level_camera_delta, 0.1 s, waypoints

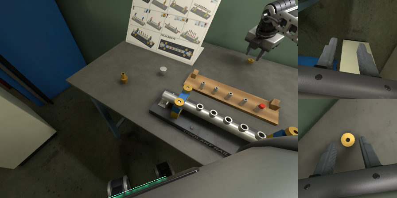R 500 342 513, 35 92 18, 46 0 -89, 43. L -413 173 134, -8 99 6, -62 0 -78, 37. Base. Head -17 54. Camera 389, 0 80 59, 100 0 0

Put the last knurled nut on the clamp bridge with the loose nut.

R505520505500500500500 L500500500500500500500 B500500499 E500500
